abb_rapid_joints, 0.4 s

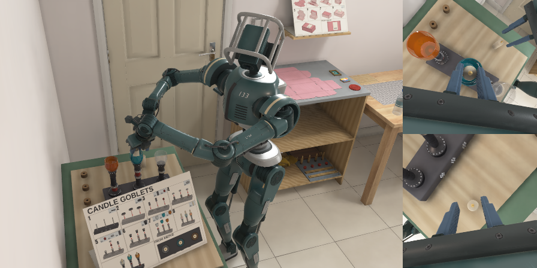R joints 44 64 -56 115 -114 61 7, 469 -235 974, 39 31 -87, 63 -78 0, 41. L joints 79 7 -63 63 -97 80 -30, 571 -66 1109, 8 -50 -86, -99 -16 1, 24. Torso joints 487. Base. Camera 1085 1216 2115, -45 -69 -56, -85 53 3
T_ROB_R: MoveAbsJ [43.8,63.5,-55.5,114.9,-114.4,60.9,7.2], vmax, fine, tool0;
T_ROB_R: g_MoveTo 40.7;
T_ROB_L: MoveAbsJ [78.6,7.0,-63.4,63.2,-96.8,80.1,-29.5], vmax, fine, tool0;
T_ROB_L: g_MoveTo 24.4;
Set_torso [487.2];
Set_base [0.0,0.0,0.0];

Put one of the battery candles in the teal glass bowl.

T_ROB_L: MoveAbsJ [78.8,6.8,-63.4,63.1,-96.8,80.2,-29.3], vmax, fine, tool0;
T_ROB_L: g_MoveTo 16.4;
Set_base [0.0,0.2,0.0];
